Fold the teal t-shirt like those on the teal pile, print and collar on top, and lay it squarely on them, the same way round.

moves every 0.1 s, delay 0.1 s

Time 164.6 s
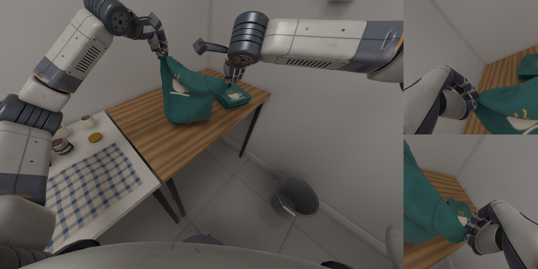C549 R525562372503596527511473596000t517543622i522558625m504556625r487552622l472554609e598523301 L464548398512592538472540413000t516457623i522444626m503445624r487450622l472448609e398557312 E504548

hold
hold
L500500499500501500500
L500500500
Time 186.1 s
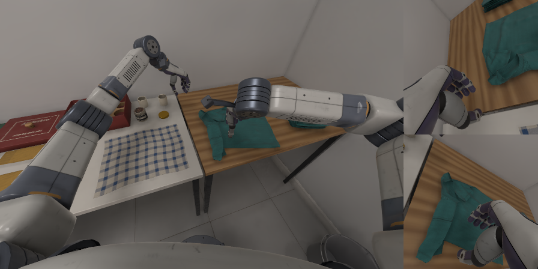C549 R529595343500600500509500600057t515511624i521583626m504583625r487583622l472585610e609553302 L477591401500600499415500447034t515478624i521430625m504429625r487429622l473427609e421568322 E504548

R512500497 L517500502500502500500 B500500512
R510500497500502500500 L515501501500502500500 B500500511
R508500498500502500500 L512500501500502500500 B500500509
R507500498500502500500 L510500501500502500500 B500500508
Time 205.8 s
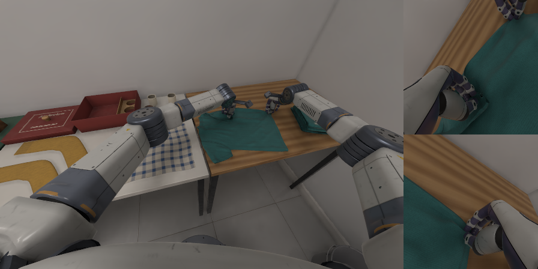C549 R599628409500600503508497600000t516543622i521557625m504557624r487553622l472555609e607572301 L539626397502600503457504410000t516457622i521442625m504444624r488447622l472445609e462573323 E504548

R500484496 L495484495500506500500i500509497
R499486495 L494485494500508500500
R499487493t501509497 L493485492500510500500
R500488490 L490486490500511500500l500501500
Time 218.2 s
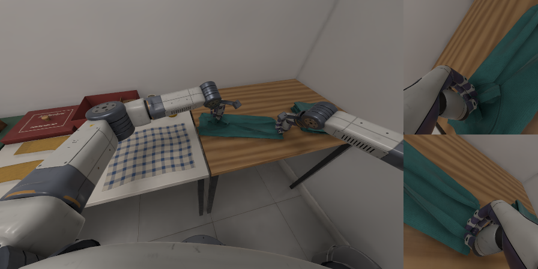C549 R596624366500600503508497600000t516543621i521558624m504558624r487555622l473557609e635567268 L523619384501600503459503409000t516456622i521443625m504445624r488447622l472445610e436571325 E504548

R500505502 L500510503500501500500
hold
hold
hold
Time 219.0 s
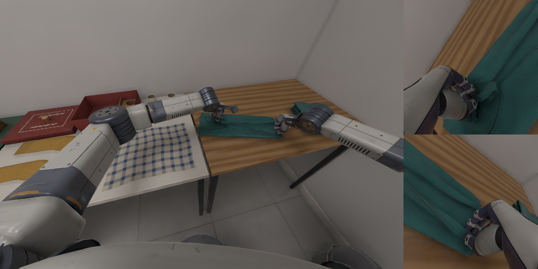C549 R596626368501600508508492599000t516543621i521558625m504558624r487555622l473557609e635568268 L523623386503600507457508410000t516456622i521443625m504445624r488447622l472445610e436574324 E504548

R500497508515500499500t499492502i500503500m500505501r500507500l500507500 L500500510511500494500t499514502i500494500m500492501l500492500
R501498510515500499500t499484503i500509501m500510501r500512500l500508500 L501501512511500495500t499518502i500489501m500490501r500491500l500490500
R502499511515500499500t499483503i500510501r500509500l500508500 L500501513511500495500t500511501i500493501r500492500l501492500e495508497
R501498512513500499500t499489501i500507500r500507500l500508500 L500500514510500495500l500494500e497506498
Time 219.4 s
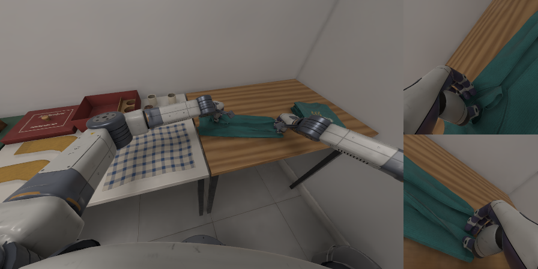C549 R597625372502596529508471595016t516533624i521564625m504565625r487564622l473564609e636571264 L523624391510597522458524413022t515471624i521434625m504434625r488436621l472434610e433578323 E504548

R500498513511500499500i500502500l500505500 L501499514508500496500t500501500
R500499514 L501499514
R501499515 L502498514
R502496513499500500500 L501495514499502501500
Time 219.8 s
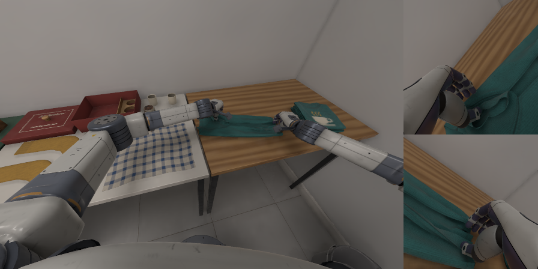C549 R597624378503592540507460591027t515526624i521568625m504568625r487569622l473570609e635574265 L524623397515594530459534415027t515474624i521432626m504432626r488432622l472430610e433580322 E504548

R501490510496500500500t500499500i500501500m500501500r500501500l500501500e497490512 L500491512497504502500t500501501i500499500m500499500r500499500l500498500
R499479506492497500500 L498483510494508503500
R496471502489494501500t500498500i500502500m500502500r500502500l500502500 L497476507492511504500t500502500i500498500m500498500r500498500l500498500
R491466497488491501500l500502500 L493468506491514506500
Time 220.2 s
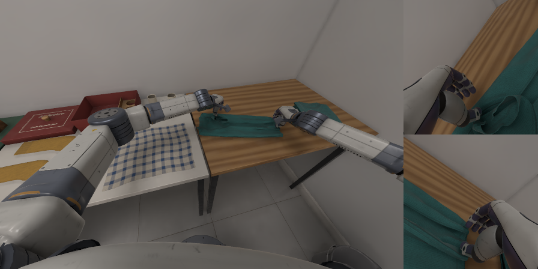C549 R597619381502594533505466594029t515525624i521569626m504569625r487569622l473571609e634571269 L523619401514596524452527417029t515475625i521432626m504431626r488431622l472429610e435575324 E504548

R486464492488489500500t500498500i500502500m500502500r500502500l500503500 L490466505491516507500t500502500i500498500m500498500r500498500l500498500
R480467489487487499500l500502500 L487466505491517507500
R475470487487485499500t500498500i500502500m500502500r500502500l500502500 L485470503492517507500t500502500i500498500m500498500r500498500l500498500
R472477488489485499500 L484477502494516506500
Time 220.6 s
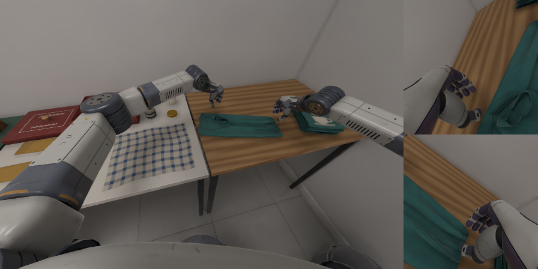C549 R591606377499599517490483598033t515523624i521571626m504571625r487572622l473573609e634562272 L519606403508599510433513427033t515477625i521429626m504429626r488429622l472427610e437564326 E504548

R473483489492487499500 L486484501496514504500
R482492493495492499500 L491491501497509502500
R493497497
hold
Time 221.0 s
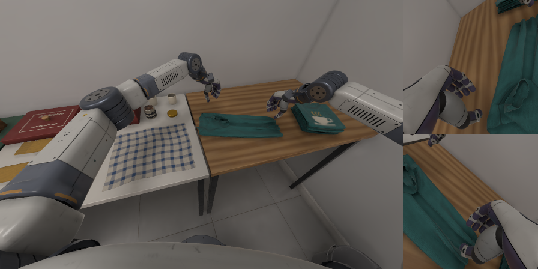C549 R582600373499600507475493597035t515522624i521572626m504572625r487573622l473574609e632559275 L514600403504600503422505438035t515478624i521428626m504428626r488428622l472426610e439560326 E504548

R501500500
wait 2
R499500501 L499501500
R497500502 L497501500 B500500498
R495500503500499500500 L494500501500499500500 B500500496
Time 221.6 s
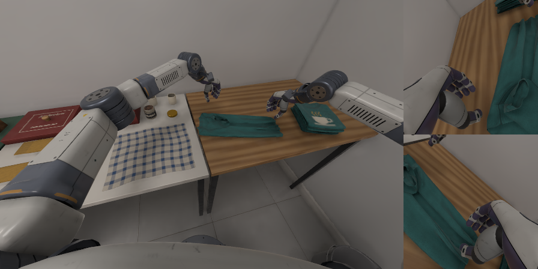C549 R582600373498600507475493597035t515522624i521572626m504572625r487573622l473574609e632559276 L514600403504600503422505438035t515478624i521428626m504428626r488428622l472426610e439560326 E504548

R493500504500498500500 L491500501 B500500493
R490500505500498500500 L488500501500498500500 B500500491
R487500506500498500500e493497511 L485500501500497500500e485496498 B500500489
R485500507500497500500 L483500501500497500500 B500500488
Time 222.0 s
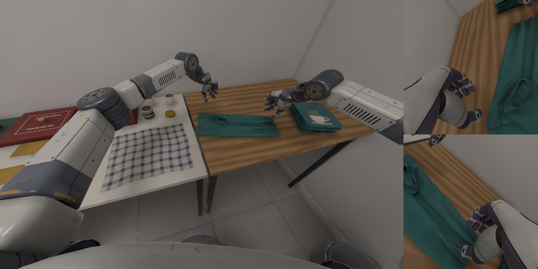C549 R579600374498600507473493596035t515522624i521572626m504572625r487573622l473574609e631559278 L511600403504600503423505437035t515478624i521428626m504428626r488428622l472426610e436561326 E504548

R483500508500497500500 L480499501500497500500 B500500486
R481501509500497500500 L478500500500497500500 B500500484
R479501510500496500500 L476500500500496500500 B500500482
R477500510500496500500 L473501500500496500500 B500500481
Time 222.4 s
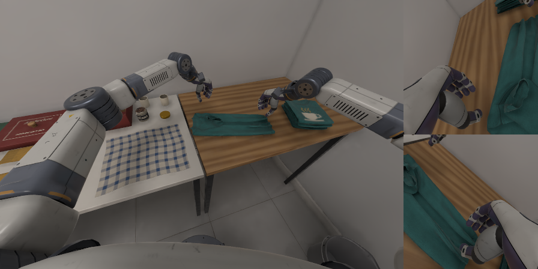C549 R572601378498600507470493595035t515522624i521572626m504572625r487573622l473574609e628559283 L503600403504600503426505433035t515478624i521428626m504428626r488428622l472426610e429560325 E504548

R476500510500495500500 L471500500500496500500 B500500480
R474500511500495500500 L470500499500495500500 B500500479
R472500511500495500500 L469500498500495500500 B500500478
R471500511500495500500e484499517 L468500498500495500500 B500500477
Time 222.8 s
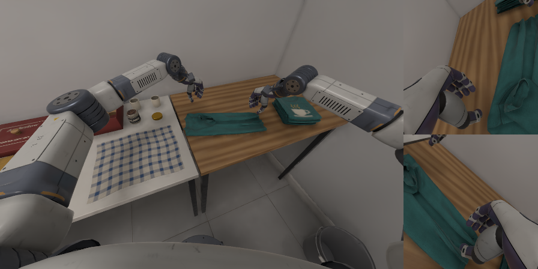C549 R563601382498600506463493593035t515522624i521572626m504572625r487573622l473574609e622560290 L492600403504600504430505429035t515478624i521428626m504428626r488428622l472426610e420561322 E504548

R471500510500495500500e484497516 L468500497500495500500 B500500476
R470499510500495500500 L467500496500495500500 B500500476
R471500509500495500500 L467500496500495500500 B500500476
R470500508500495500500 L467500496500495500500e475497487 B500500476
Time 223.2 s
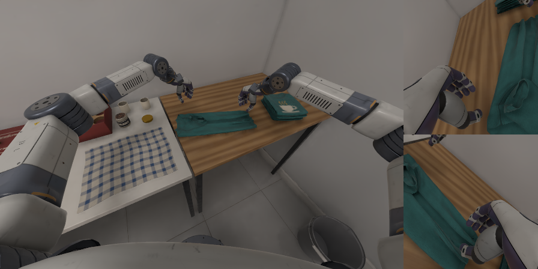C549 R551601386497600506457493590035t515522624i521572626m504572625r487573622l473574609e615559297 L479601402503600504435506424035t515478624i521428626m504428626r488428622l472426610e410561318 E504548

R470500508500495500500 L468500495500495500500 B500500477
R470500507500495500500 L469500494500495500500 B500500478
R471500506501495500500 L469500494499495500500 B500500478
R473501506500495500500e482497512 L470500494499495500500 B500500478
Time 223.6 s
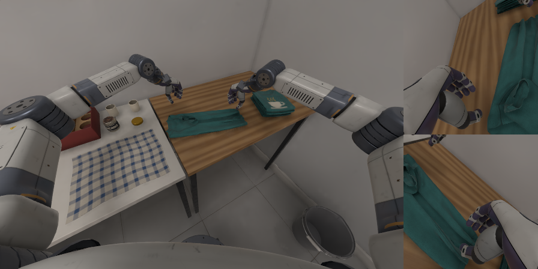C549 R539600389497600506451494587035t515522624i521572626m504572625r487573622l473574609e607559303 L466600400503600505441506420035t515478624i521428626m504428626r488428622l472426610e400560313 E504548

R474500505500496501500 L472500494500495500500 B500500479
R476499505500496500500 L475500494500496500500 B500500481
R477499504500496500500 L477500494500496500500 B500500483
R479500503500496500500 L479500494500497500500 B500500485
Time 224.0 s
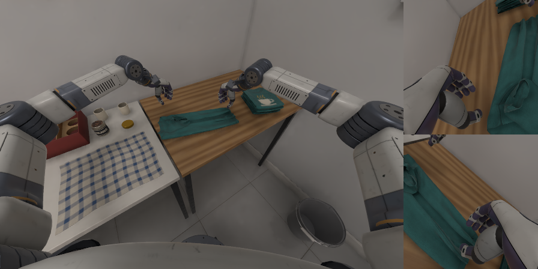C549 R529600391496600506446493584035t515522624i521572626m504572625r487573622l473574609e600559308 L455600398503600505446505416035t515478624i521428626m504428626r488428622l472426610e393560308 E504548

R482500503 L481500494500497500500 B500500486
R484500502501498500500 L483500495500497500500 B500500487
R487500502501498500500 L486500496 B500500489
R488500501500498500500 L489500497500498500500e494496495 B500500492
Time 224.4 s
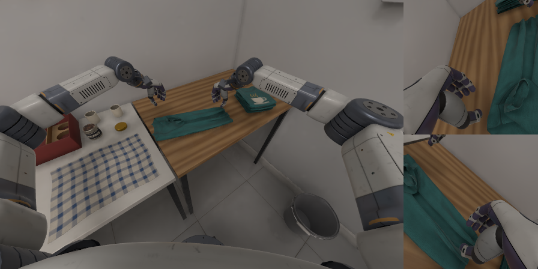C549 R521600392496600506442493581035t515522624i521572626m504572625r487573622l473574609e595559311 L447600395503600505450506414035t515478624i521428626m504428626r488428622l472426610e388560304 E504548

R491500501500498500500 L492500497 B500500494
R495500500 L494500498 B500500496
R498501500
hold
